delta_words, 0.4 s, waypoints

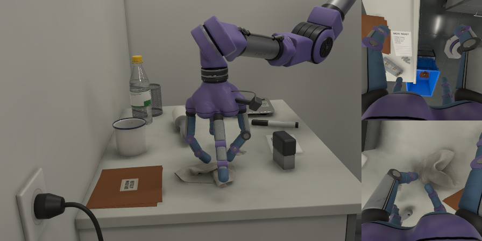R 65 379 861, 1 100 0, -100 1 1, 31, tips 0 -26 179, 146 0 158, 0 25 179, -138 0 164. L 543 221 404, 0 100 0, -77 0 64, 195, tips 0 110 179, 110 0 179, 0 -110 179, -110 0 179. Camera 408, -2 32 95, 100 6 0

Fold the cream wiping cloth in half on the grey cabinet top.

R down 10 near 1 tipaway 0 open 1t500500500i500500500m500500500r495500496 L right 0
